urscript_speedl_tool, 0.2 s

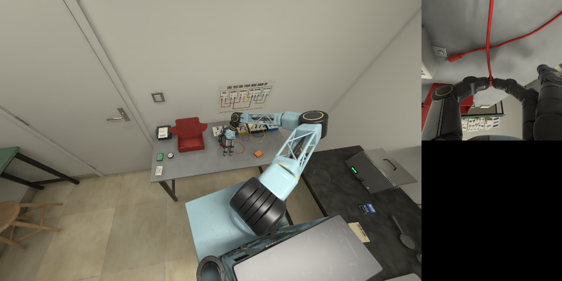R 92 970 668, -40 87 -29, 44 -10 -89, 4, tips 0 -16 159, 30 101 174, 0 11 161, -30 97 175. Camera 1025, 0 80 60, 100 0 0

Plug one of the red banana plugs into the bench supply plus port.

speedl(in_tool([-0.051, -0.012, -0.137, 0.24, 0.46, 0.11]), a=5)
rq_move(254)
set_thumb([0.000, -0.010, 0.007])
set_index([0.000, -0.006, 0.003])
set_middle([0.000, 0.015, 0.015])
set_ring([0.000, -0.008, 0.005])
